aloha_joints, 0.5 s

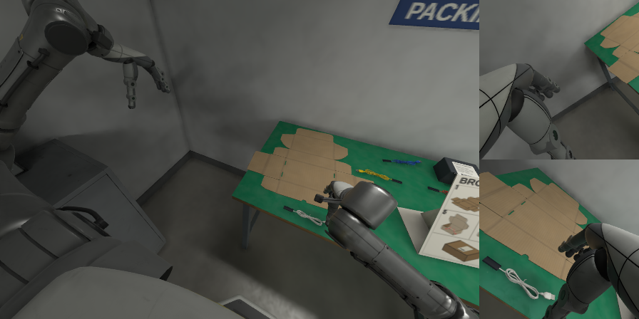R joints 34 32 -52 131 13 -103 67, 531 -89 946, 2 1 -100, 100 7 2, 104, tips 9 -10 133, 25 112 135, 6 113 135, -11 113 131. L joints 0 83 39 129 87 -94 34, 452 502 1240, 0 0 -100, -100 0 0, 104, tips 9 10 133, 25 -112 135, 7 -113 135, -11 -113 131. Torso joints 769. Base. Head 27 45. Camera 126 39 1470, 63 32 -71, 45 -89 0
[-0.007, 1.453, 0.679, 2.246, 1.513, -1.646, 0.599, 1.00, 0.009, 0.010, 0.133, 0.025, -0.112, 0.135, 0.007, -0.113, 0.135, -0.011, -0.113, 0.131, 0.587, 0.550, -0.910, 2.295, 0.231, -1.790, 1.162, 1.00, 0.009, -0.010, 0.133, 0.025, 0.112, 0.135, 0.006, 0.113, 0.135, -0.011, 0.113, 0.131, 0.769, 0.000, 0.000, 0.000, 0.469, 0.781]

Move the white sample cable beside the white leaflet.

[-0.007, 1.453, 0.679, 2.246, 1.512, -1.646, 0.599, 1.00, 0.009, 0.010, 0.133, 0.025, -0.112, 0.135, 0.007, -0.113, 0.135, -0.011, -0.113, 0.131, 0.586, 0.554, -0.920, 2.296, 0.238, -1.814, 1.183, 1.00, 0.009, -0.010, 0.133, 0.025, 0.112, 0.135, 0.007, 0.113, 0.135, -0.011, 0.113, 0.131, 0.769, 0.000, 0.000, 0.000, 0.469, 0.781]
